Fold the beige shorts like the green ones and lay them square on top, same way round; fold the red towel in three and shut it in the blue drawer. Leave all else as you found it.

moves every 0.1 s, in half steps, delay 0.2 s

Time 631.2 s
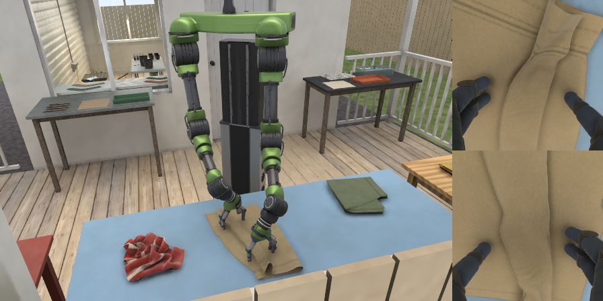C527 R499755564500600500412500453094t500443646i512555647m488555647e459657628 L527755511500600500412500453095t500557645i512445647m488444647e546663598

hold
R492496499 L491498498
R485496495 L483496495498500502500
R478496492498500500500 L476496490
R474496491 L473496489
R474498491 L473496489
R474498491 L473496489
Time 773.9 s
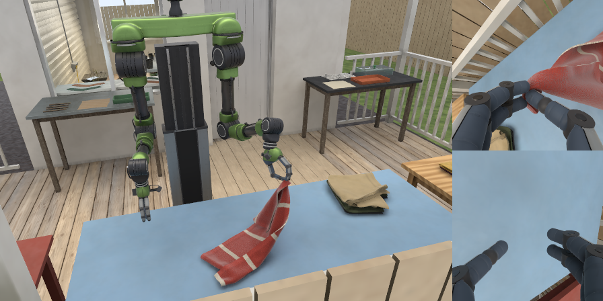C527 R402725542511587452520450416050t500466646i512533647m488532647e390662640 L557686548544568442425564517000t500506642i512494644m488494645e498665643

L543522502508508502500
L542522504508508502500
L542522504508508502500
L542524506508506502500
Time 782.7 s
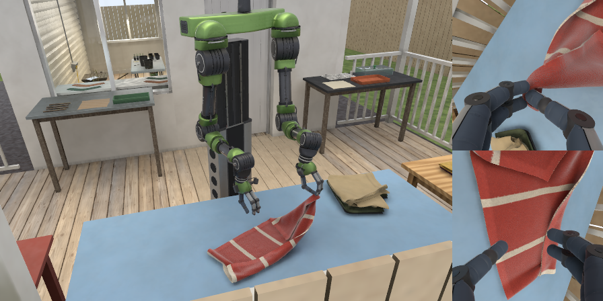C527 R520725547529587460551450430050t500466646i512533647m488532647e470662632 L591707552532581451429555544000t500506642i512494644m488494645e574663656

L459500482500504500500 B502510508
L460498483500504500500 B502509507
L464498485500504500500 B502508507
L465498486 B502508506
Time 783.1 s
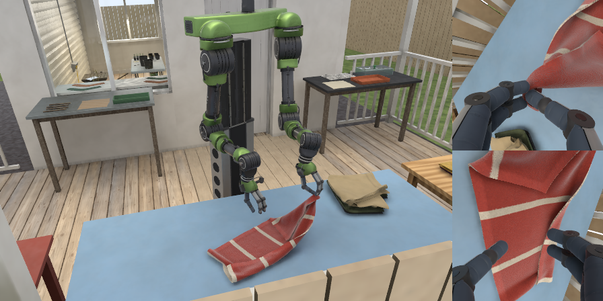C527 R526725548530587460552450431050t500466646i512533647m488532647e475662633 L591708551532581451429555544000t500506642i512494644m488494645e578663656

L468498486500504500500 B502507505
L473498489 B502506504
L476498491500504500500 B501505504
L478500493 B501505504
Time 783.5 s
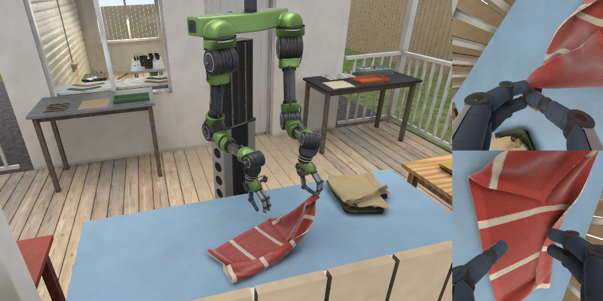C527 R531725550531587461554450432050t500466646i512533647m488532647e479662633 L591707551532581451429555544000t500506642i512494644m488494645e580662656

L481498495 B501504503
L485498496 B501503502
L490498497
L493498497 B500501501
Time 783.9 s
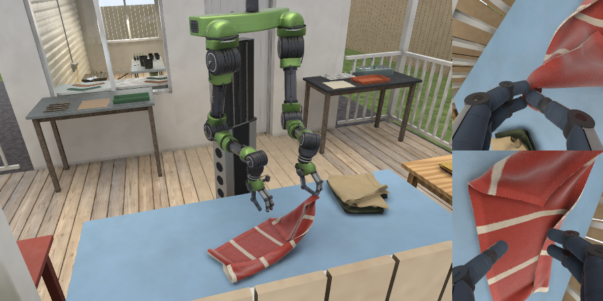C527 R534725551531587461554450432050t500466646i512533647m488532647e481662634 L591707551532581451429555544000t500506642i512494644m488494645e581662656

hold
hold
hold
hold
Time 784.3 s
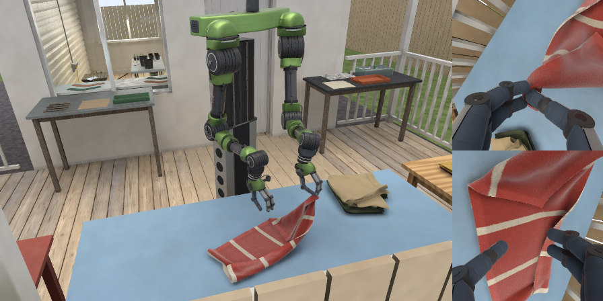C527 R535725551531587461555450433050t500466646i512533647m488532647e482662634 L590707551532581451429555544000t500506642i512494644m488494645e582662656

R502500501i500499500 L505502504
R503500500502502501500t500501500 L506504505502502501500
R505502497 L512510507503504500500
R508504493503504503500m500499500 L518514509504506501500
R511508493506504502500t500501500i500499500 L524518509506508499500
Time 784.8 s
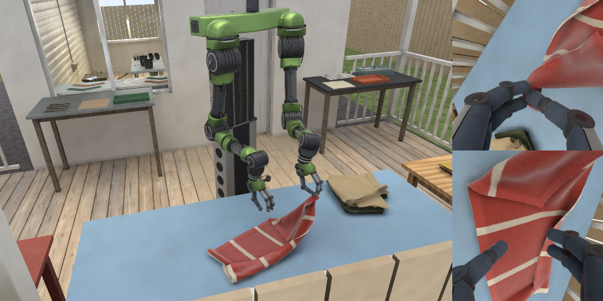C527 R535725551531587461555450432049t500466646i512533647m488532647e482662634 L590708551532581451429555545000t500506642i512494644m488494645e582662656

R512508492506506502500 L528522510507510501500
R515510491506506502500t500505499i500496499m500496499 L531524512507510501500m500515493
R516510490506508502500t500501500i500499500m500499500 L533526514507510501500
R516510490506508502500t500504499i500496499m500496499 L530528514507510501500
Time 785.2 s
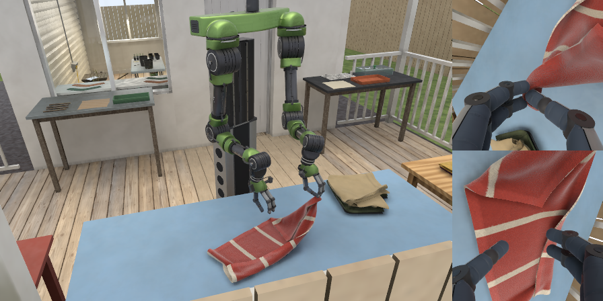C527 R537726549529588463553453430047t500467646i512532647m488532647e483663631 L594711552530583453431553549000t500506642i512494644m488494645e583661656

R519510489507508503500t500501500i500499500m500499500 L530528514507510501500
R518512491507506503500t500504499i500497499m500497499 L530528514508510499500
R519512489507506503500t500500501i500500501m500500501 L530528514508510499500
R519512489506506502500t500503500i500498500m500497500 L530528514508510499500
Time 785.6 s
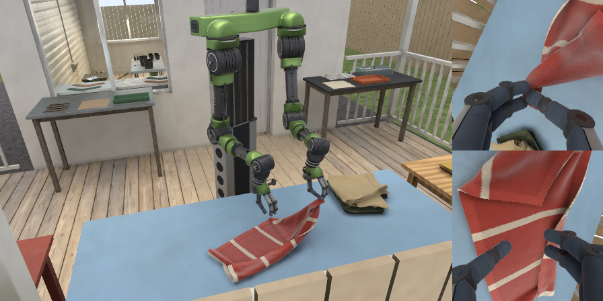C527 R539728547526590465551456426041t500471645i512529646m488529646e486664627 L599715554527585454434551555000t500506642i512494644m488494644e584661655

R519512489506506502500t500499500i500501500m500501500 L529528515507510501500
R518512491506506502500t500501500i500499500m500499500 L529528515507510501500
R519514492507506503500 L529528515507510501500
R520514491507508503500t500504500i500497500m500497500 L527528514509512502500
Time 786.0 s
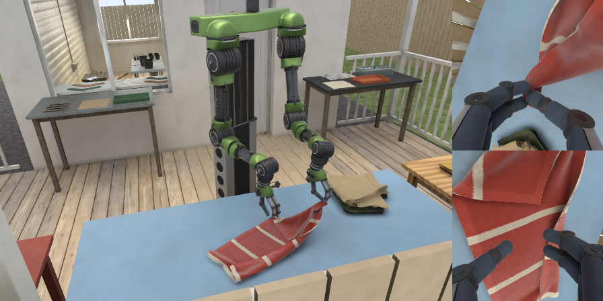C527 R542730546524591467549460423038t500472645i512528646m488527646e489665622 L603720556524587457437548561000t500506642i512494644m488494644e585661654

R520514491507508503500t500501500i500498500m500499500 L527528514509514502500
R522514489507508503500 L527530514509514502500
R520514491507506503500t500501500 L526530513510514500500
R522514492507506503500t500499500i500499500m500499500 L527530514510514500500
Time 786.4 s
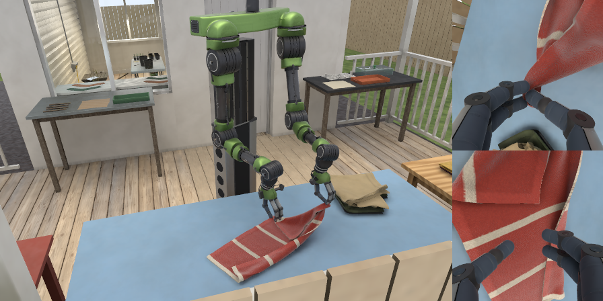C527 R545733544521593470547464419035t500474645i512526646m488526647e492665617 L608724557521589459440545567000t500506642i512494644m488494644e587660653

R522516492507508503500t500501500 L524530514510514500500
R523516493507508503500i500499500 L526530516509516502500
R523518493507508503500 L525532517509516502500
R525518492507508503500t500504499i500497499m500497499 L525532517510516503500
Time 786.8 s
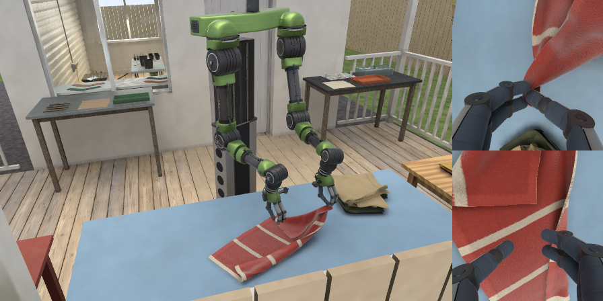C527 R548735543519594473545467417034t500474645i512526646m488525646e495665612 L611729559518591462445542572000t500506642i512494644m488494644e589659651

R526518493507508503500t500501500i500498500m500498500 L523532516512514502500
R526518493507508503500t500502500i500498500m500498500 L523532516510514500500
R526518493507506503500t500499501i500500501 L523532516510514500500
R523516493507506503500 L522528515509514502500
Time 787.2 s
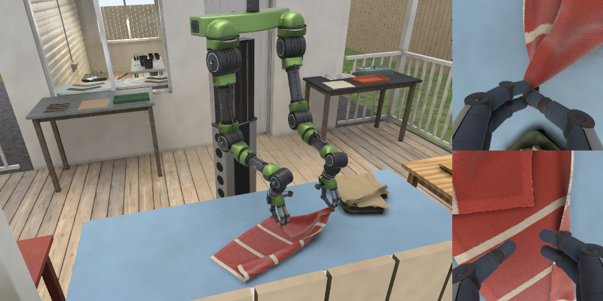C527 R552738541515596476542472414030t500476645i512524646m488524646e499665607 L615734561514593465451537579000t500506642i512494644m488494644e591658648

R522514495507506501500 L517524514507512501500
R518512497506504502500 L513520513507510501500
R513508497504504501500 L510516510
L507510508503504500500
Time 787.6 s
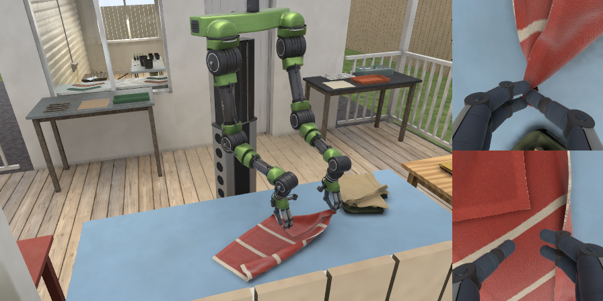C527 R556741540513597480539476411030t500475646i512524647m488523646e503664603 L618739563511595469457532584000t500506642i512494644m488494644e593657645

R504502501 L503504505
hold
hold
hold
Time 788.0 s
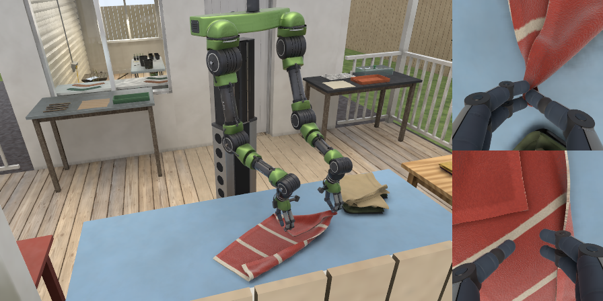C527 R557742539512597481538478410030t500475646i512524647m488523646e505664600 L619741564510595470459531586000t500506642i512494644m488494644e594656644

R499498502
hold
hold
hold
L500500503
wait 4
R503500505t500501500i500499500
R509500508502498501500
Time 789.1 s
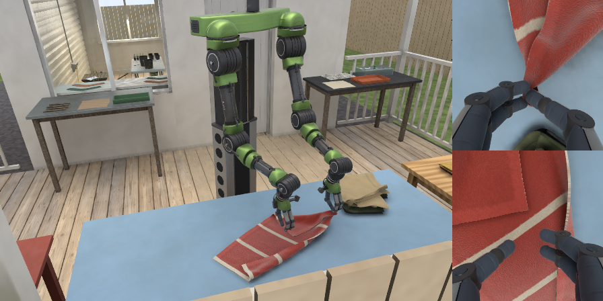C527 R557742539512597481538478410030t500475646i512524647m488523646e505664600 L619741564510595470459531586000t500506642i512494644m488494644e594656644

R517502511503498503500
R521504512505498504500t500501499i500499499
R526508516506498505500i500499500
R529512518508496506500t500501500m500501500
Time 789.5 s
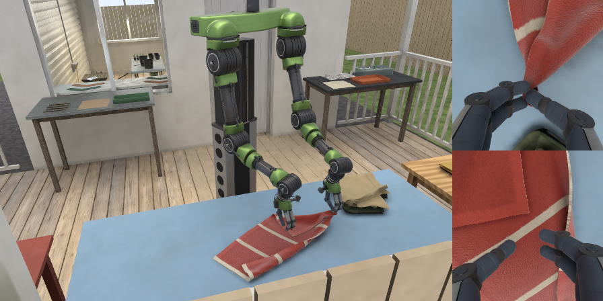C527 R558743540512598482538479410029t500476646i512523647m488523646e505664600 L619741564510595470459531586000t500506642i512494644m488494644e594656644

R532514518508496506500m500499500
R530516517508496506500t500499500m500501500
R527518517509496505500t500503499i500497499m500497500
R526520516509496505500t500501500i500499500m500501500
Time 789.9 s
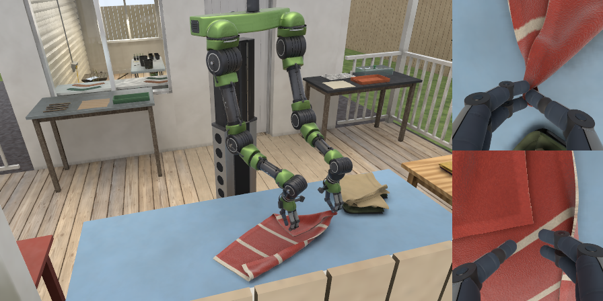C527 R562744542509599485540483410028t500477645i512522647m488523646e509663597 L620741564510595470459531586000t500506642i512494644m488494644e594656644

R523522513511496506500t500503499i500497499m500498499
R520522511509496508500t500499500i500501500m500499500
R517526508509496508500i500501500
R514528508509496508500t500499501
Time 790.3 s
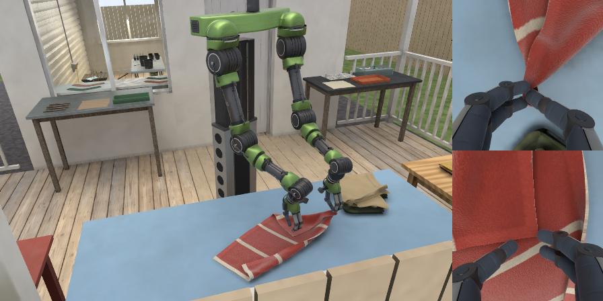C527 R566748544506599490543489410025t500479645i512521646m488522646e514661593 L620741564510595470459531586000t500506642i512494644m488494644e594656644

R511528506511496506500
R508526506511498506500
R503522505509498505500
R502516504
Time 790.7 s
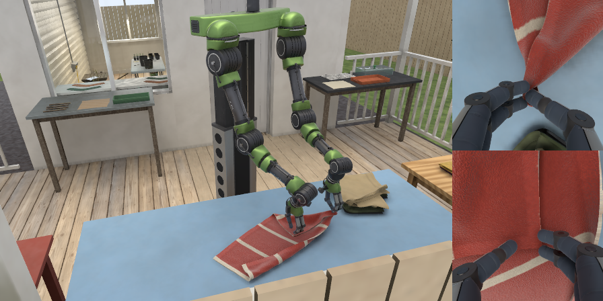C527 R569753546502600496545496411026t500478645i512521646m488521646e520658588 L620741564510595470459531586000t500506642i512494644m488494644e594656644

R502510504503500503500
R500504503
hold
hold
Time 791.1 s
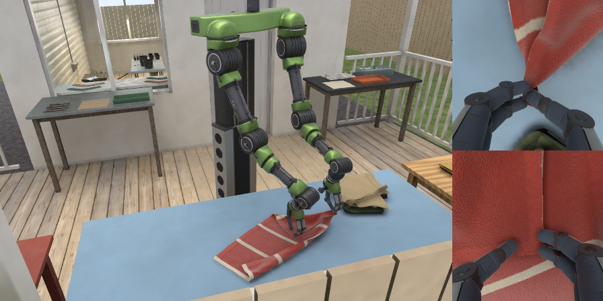C527 R570755546500600500546500411026t500478646i512521646m488521646e525655583 L620741564510595470459531586000t500506642i512494644m488494644e594656644

hold
hold
hold
R499500502
Rt500499500
R499502502
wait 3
Rm500500501
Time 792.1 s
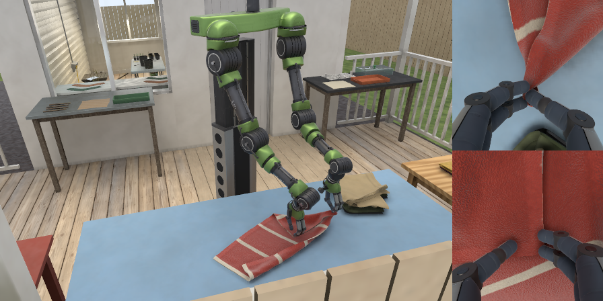C527 R570756546500600500545500411026t500478645i512521646m488521646e525654582 L620741564510595470459531586000t500506642i512494644m488494644e594656644

Ri500500501
hold
R499502504
Rm500501500
hold
R499500502
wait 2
Rt500502499i500497499m500498499
Rt500506498i500494498m500495498
Rt500510497i500492497m500493498
Rt500510497i500492498m500493498
R499500502m500494499
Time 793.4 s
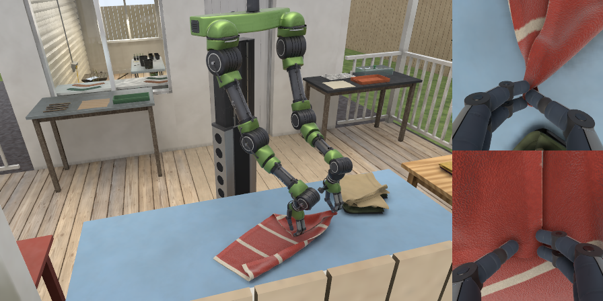C527 R570756546500600500545500411019t500481644i512517646m488518645e526654582 L620741564510595470459531586000t500506642i512494644m488494644e594656644

Rt500502500i500497500m500497500
Rt500499502i500500501m500499501
R499500504t500498502m500501501
Rt500498501i500501501
Rt500498501
R499502502t500498501m500501501
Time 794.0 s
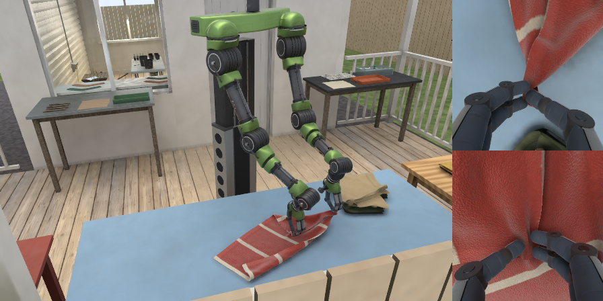C527 R570756546500600500545500411009t500487644i512513645m488513645e526654582 L620741564510595470459531586000t500506642i512494644m488494644e594656644

Rt500498501
R499500502t500498501i500501501m500501501
Rt500497501i500502501m500502501
Rt500498501
Rt500498501i500503501
Rt500501500i500500501m500499500
R499502502t500505498i500496499m500496499
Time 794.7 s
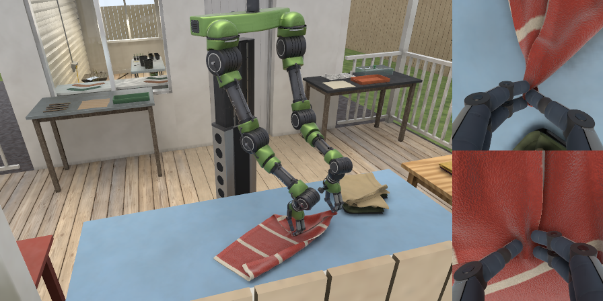C527 R570756546500600500545500411011t500485645i512513646m488514646e526654582 L620741564510595470459531586000t500506642i512494644m488494644e594656644

Rt500510496i500492497m500493497
Rt500510496i500492497m500492497
R497500503t500506498i500495498m500495498
Ri500496499m500496499
Rt500504499i500497499
Rt500503499m500497499
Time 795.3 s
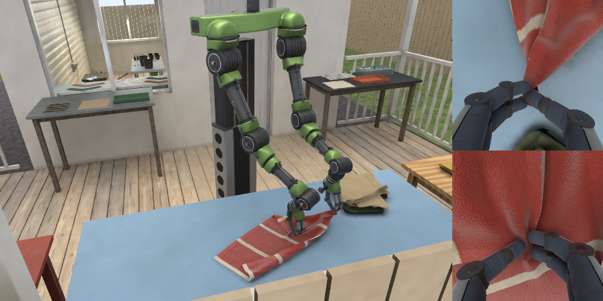C527 R570756546500600500545500411003t500489643i512510645m488510645e526654582 L620741564510595470459531586000t500506642i512494644m488494644e594656644

Ri500498500m500497500
Rt500502500m500498500
Rt500501500i500499500
R499496502498500499500m500499500
R499492502497500497500t500500501i500500501
R497486503494500498500t500499501i500501501m500500501
R497482503494500498500
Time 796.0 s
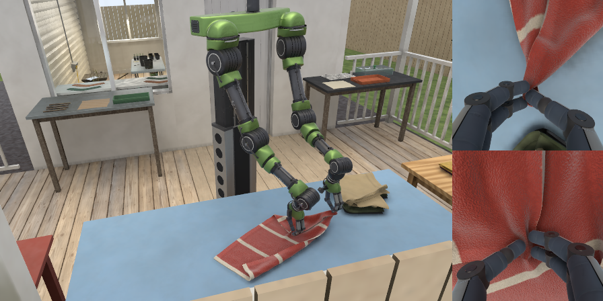C527 R570756546500600500545500411004t500489644i512510645m488511646e526654582 L620741564510595470459531586000t500506642i512494644m488494644e594656644

R499480504493500497500
R499478504493500497500
R499478504493500497500
R497478503493498497500
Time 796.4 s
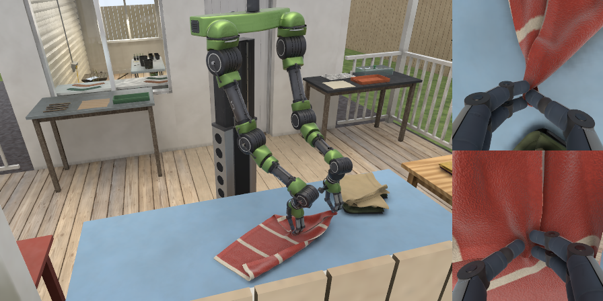C527 R570754546501600497545497411006t500488645i512511646m488511647e522657586 L620741564510595470459531586000t500506642i512494644m488494644e594656644

R499482502t500498501i500503501m500502500
R499488502497500497500i500503500
Ri500502500
R499496502498500499500t500499500
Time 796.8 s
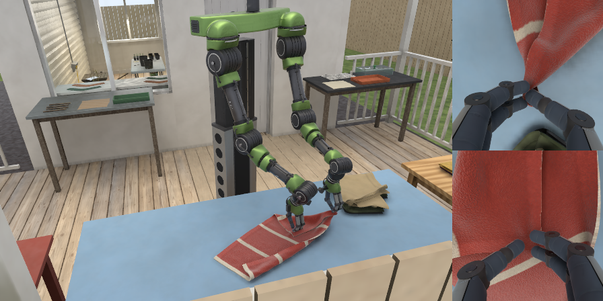C527 R570751546503600493546492411008t500487645i512512647m488512647e519659590 L620741564510595470459531586000t500506642i512494644m488494644e594656644

hold
hold
hold
R500500497502500501500t500498500i500502500m500502500
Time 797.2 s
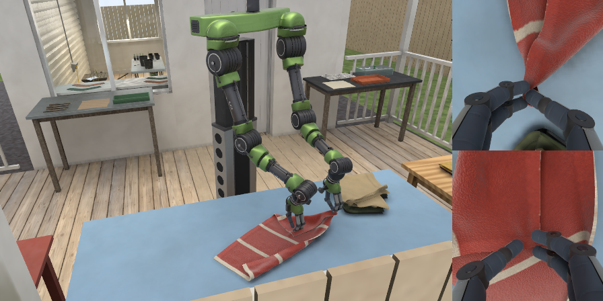C527 R570750546504600492546491411010t500486645i512513646m488513647e518659590 L620741564510595470459531586000t500506642i512494644m488494644e594656644

R502502491503500503500t500496500i500504500m500504500
R504504488t500492500i500508500m500508500
R504504488506500502500t500497500i500504500m500504500
R502506491506500502500t500492500i500508500m500508500
R501506493506502502500
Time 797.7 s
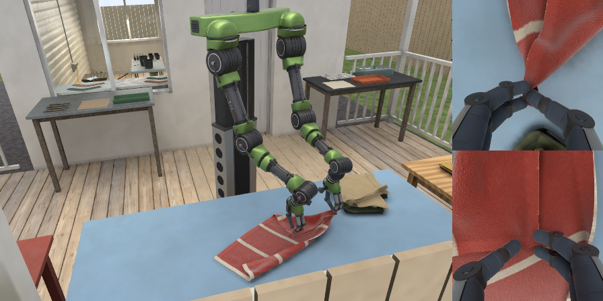C527 R570751545503600493546493411018t500482646i512517646m488517647e520658589 L619741564510595470459531586000t500506642i512494644m488494644e594656644

R500508497506502502500m500505500
R500510500
R500510500503500503500
R499512502503500503500
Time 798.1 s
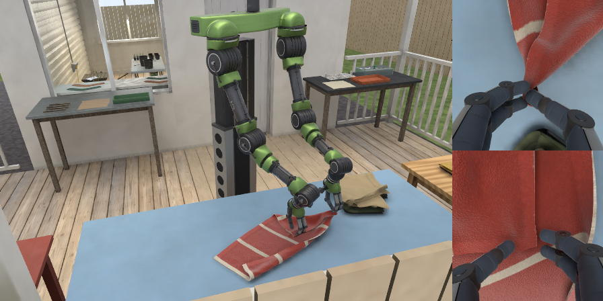C527 R570752544502600496546496411031t500475646i512524646m488523647e523656585 L620741564510595470459531586000t500506642i512494644m488494644e594656644

R500512500503500503500
R499512502503500503500
hold
R499504502
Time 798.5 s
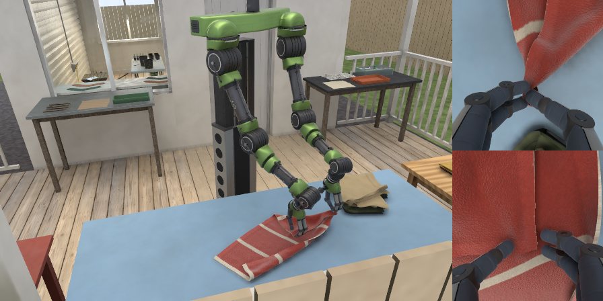C527 R570754544501600498545498411034t500474646i512525646m488525647e525654582 L619741564510595470459531586000t500506642i512494644m488494644e594656644

hold
hold
hold
hold
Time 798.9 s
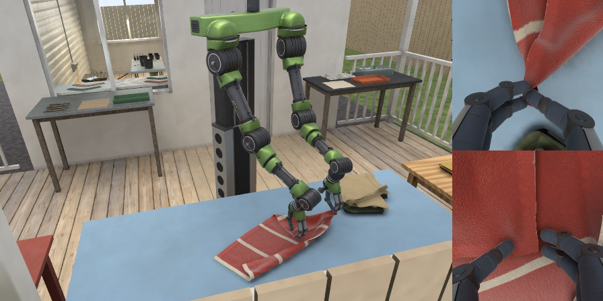C527 R570755543500600500545500411034t500474646i512525646m488525647e527653580 L620741564510595470459531586000t500506642i512494644m488494644e594656644

hold
R499500502
R499502502
hold
R499502502
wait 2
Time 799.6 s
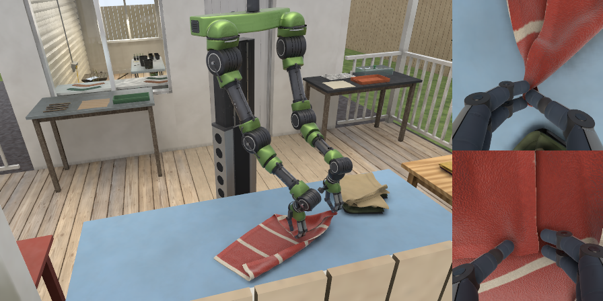C527 R570756543500600500545500411034t500474645i512525646m488525647e527653580 L620741564510595470459531586000t500506642i512494644m488494644e594656644

hold
R500502503
hold
hold
R499500502
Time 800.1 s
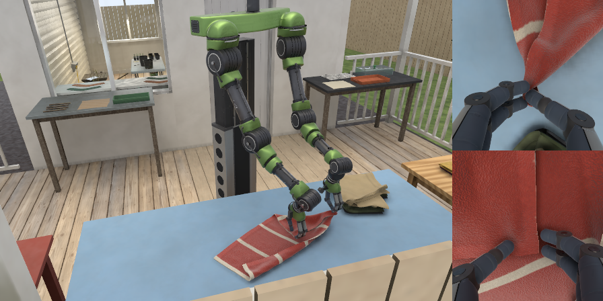C527 R570756543500600500545500411034t500474645i512525646m488525647e528653580 L620741564510595470459531586000t500506642i512494644m488494644e594656644

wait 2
R497500503t500502500i500498500m500498500
R498500506t500507498i500495499m500494498
R497500507t500514496i500490497m500489497
R497500507t500520492i500485495m500484495
R497500507t500520492i500484495m500484495
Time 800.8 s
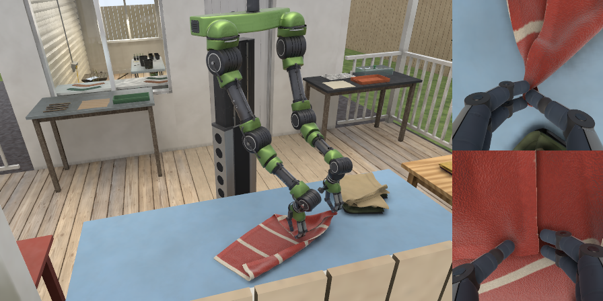C527 R570756544500600500545500411030t500476645i512523646m488523646e528652580 L620741564510595470459531586000t500506642i512494644m488494644e594656644

R497500507t500513495
R495500509t500507498m500493498
R495500509t500504500i500495499m500495499
R495500509
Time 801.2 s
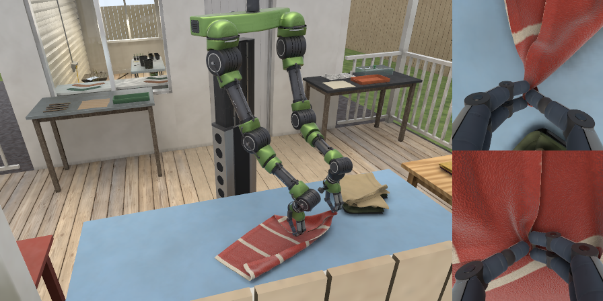C527 R570756544500600500545500411000t500493639i512510642m488510643e527653581 L620741564510595470459531586000t500506642i512494644m488494644e594656644

R495500509m500494499
R495502509t500508497i500491498m500491497
R495502509
hold
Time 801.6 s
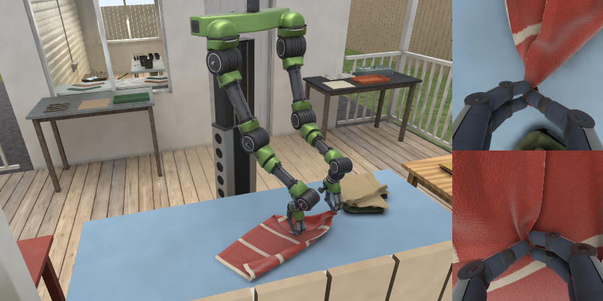C527 R569757545500600499545500411000t500493640i512510643m488510644e526654582 L620741564510595470459531586000t500506642i512494644m488494644e594656644

Rt500507498i500493498m500492498
R496500505t500505498i500494498m500493498
Rt500504499i500495499m500494498
Rt500503499i500496499m500495498
